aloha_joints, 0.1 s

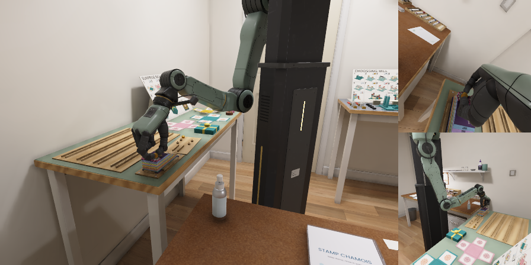R joints -99 8 105 10 -77 -14, -55 525 53, -1 0 -100, -41 91 0, 2, tips 22 40 129, 25 69 130, 8 53 76, -14 51 67. Torso joints 664. Base. Camera -705 721 342, 84 -46 -30, -49 -87 -1
[-1.725, 0.148, 1.830, 0.170, -1.350, -0.245, 0.02, 0.022, 0.040, 0.129, 0.025, 0.069, 0.130, 0.008, 0.053, 0.076, -0.014, 0.051, 0.067, 0.664, 0.000, 0.000, 0.000]

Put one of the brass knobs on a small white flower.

[-1.803, 0.119, 1.863, -0.046, -1.324, 0.072, 0.00, 0.022, 0.043, 0.127, 0.025, 0.066, 0.129, 0.008, 0.053, 0.076, -0.014, 0.051, 0.067, 0.664, 0.000, 0.000, 0.000]
